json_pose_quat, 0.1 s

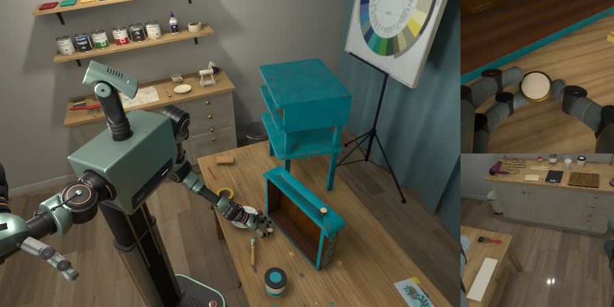R 364 -518 861, 77 -39 -50, -47 -88 -4, 126, tips 0 -75 146, 12 74 147, -12 74 147. L 420 351 32, 70 32 -64, 42 -91 0, 20, tips 0 21 145, 12 -21 146, -12 -12 147. Camera 809 -561 1324, -41 67 -62, 88 47 -9
{"right": {"position": [0.364, -0.518, 0.861], "rotation": [0.104, 0.837, -0.220, 0.490], "gripper": 0.126, "thumb": [0.000, -0.075, 0.146], "index": [0.012, 0.074, 0.147], "middle": [-0.012, 0.074, 0.147]}, "left": {"position": [0.420, 0.351, 0.032], "rotation": [0.091, -0.885, -0.196, -0.413], "gripper": 0.020, "thumb": [0.000, 0.021, 0.145], "index": [0.012, -0.021, 0.146], "middle": [-0.012, -0.012, 0.147]}}

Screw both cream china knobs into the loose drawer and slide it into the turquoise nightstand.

{"right": {"rotation": [0.104, 0.837, -0.219, 0.490]}, "left": {"gripper": 0.005, "thumb": [0.000, 0.016, 0.144], "index": [0.012, -0.017, 0.145], "middle": [-0.012, -0.007, 0.145]}}
